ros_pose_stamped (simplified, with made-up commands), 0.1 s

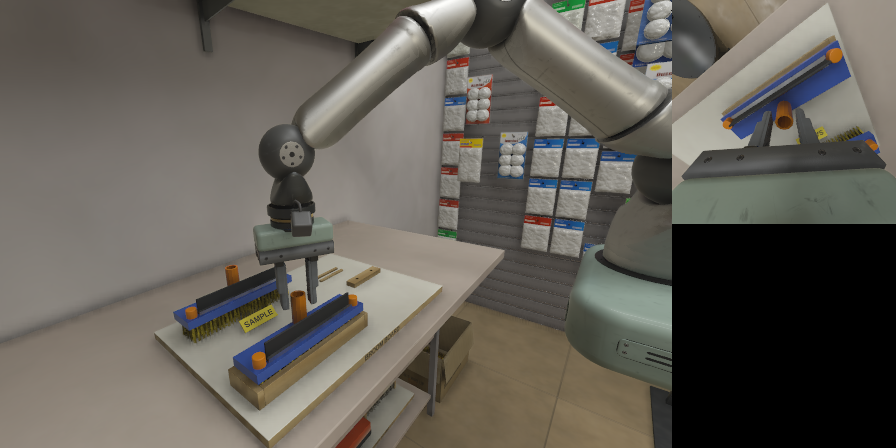R 463 415 109, 0 0 -100, 47 88 0, 33. Camera 113 712 358, 64 -72 -28, -75 -66 -4
pose: {position: {x: 0.4634, y: 0.4153, z: 0.1085}, orientation: {x: -0.243, y: -0.970, z: 0.000, w: 0.001}}
gripper: {position: 0.0330}

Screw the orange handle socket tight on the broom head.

pose: {position: {x: 0.4634, y: 0.4153, z: 0.1085}, orientation: {x: -0.010, y: -1.000, z: 0.000, w: 0.001}}
